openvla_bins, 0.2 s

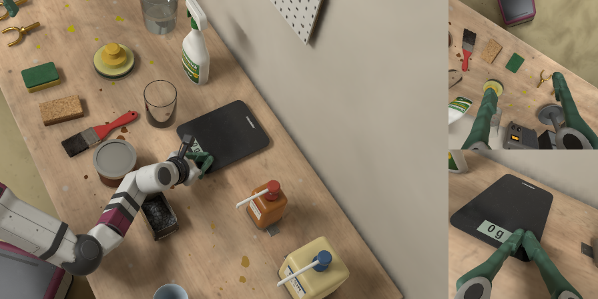R -49 26 1420, 54 -19 82, 70 65 -30, 0. L -558 -347 1273, -7 48 88, -96 -26 7, 100. Camera 1293, 7 -48 -87

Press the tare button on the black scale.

128 126 126 128 128 128 1 128 128 128 128 128 128 255
